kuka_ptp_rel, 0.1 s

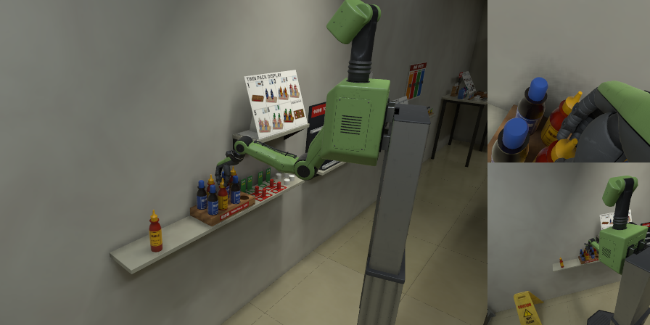R joints 22 7 84 -73 29, 609 -218 171, 1 18 -98, 90 -44 -7, 19, tips 15 29 124, 24 62 126, 7 64 125, -11 43 56. Torso joints 896. Base. Camera -56 1124 844, 36 -86 -36, -92 -39 2

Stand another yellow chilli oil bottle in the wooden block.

PTP_REL {A1 0.04, A2 -0.06, A3 -0.24, A4 0.21, A5 0.06}
GRIP(4.6)
